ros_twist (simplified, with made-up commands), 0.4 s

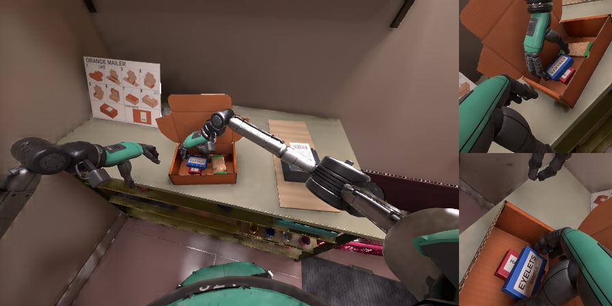R 515 67 52, 0 1 -100, 26 96 1, 83, tips 15 -3 124, 21 96 126, 4 95 125, -12 95 122, -28 92 108. L 420 212 129, 7 -4 -100, -82 57 -8, 86, tips 15 5 125, 21 -93 128, 4 -99 125, -12 -100 121, -27 -98 106. Base. Head -7 44. Camera 117 -10 520, 66 -9 -75, -12 -99 1

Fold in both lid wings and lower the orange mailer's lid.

right_twist: {linear: {x: -0.048, y: -0.076, z: 0.180}, angular: {x: 0.00, y: 0.00, z: 0.00}}
right_gripper: {position: 0.096}
right_thumb: {thumb_x: 0.000, thumb_y: -0.015, thumb_z: -0.002}
right_index: {index_x: 0.000, index_y: 0.016, index_z: -0.002}
right_middle: {middle_x: 0.000, middle_y: 0.019, middle_z: 0.000}
right_ring: {ring_x: 0.000, ring_y: 0.017, ring_z: 0.000}
right_little: {little_x: -0.003, little_y: 0.022, little_z: -0.012}
left_twist: {linear: {x: 0.000, y: 0.000, z: 0.000}, angular: {x: 0.00, y: 0.00, z: 0.00}}
left_gripper: {position: 0.087}
left_thumb: {thumb_x: 0.000, thumb_y: 0.000, thumb_z: 0.000}
left_index: {index_x: -0.002, index_y: 0.000, index_z: 0.000}
left_middle: {middle_x: 0.000, middle_y: 0.000, middle_z: 0.000}
left_ring: {ring_x: 0.000, ring_y: 0.000, ring_z: 0.000}
left_little: {little_x: 0.000, little_y: 0.000, little_z: 0.000}
cmd_vel: {linear: {x: 0.000, y: 0.000}, angular: {z: 0.000}}
head: {pan: 0.00, tilt: 0.00}
